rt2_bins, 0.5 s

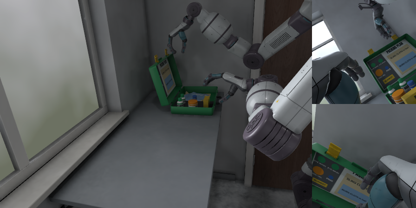R 732 -441 335, -5 0 -100, 100 -6 -5, 36, tips 21 30 153, 30 86 155, 6 86 155. L 487 -169 164, 75 -14 -64, -63 12 -76, 96, tips 22 1 153, 29 -116 155, 6 -116 155. Base. Camera 377 979 560, 33 -87 -36, -94 -32 -9

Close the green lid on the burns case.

0 211 147 134 130 163 139 178 128 128 128 128 128 128 128 128 128 128 128 128 128 128 128 49 128 128 128 128 128 128 128 128 128 128 128 128
